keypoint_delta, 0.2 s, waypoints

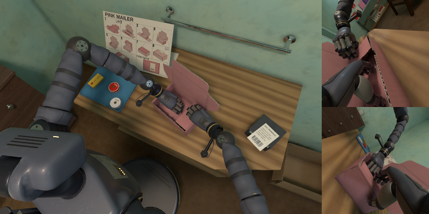R 63 872 348, -4 81 58, -77 -40 50, 49, tips 15 15 124, 21 80 126, 4 78 125, -13 78 122, -28 80 109. L -56 928 426, 16 98 15, -77 2 64, 82, tips 13 4 124, 20 -93 125, 4 -94 125, -13 -95 122, -28 -95 107. Base. Camera 945, -11 90 42, 99 12 0

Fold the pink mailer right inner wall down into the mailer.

R487504513526500482532519487t500500500i500498500r500500500l500500500 L499520504502501496495502501t502496501i502499500m500499500r500500500l500500500 B500500500
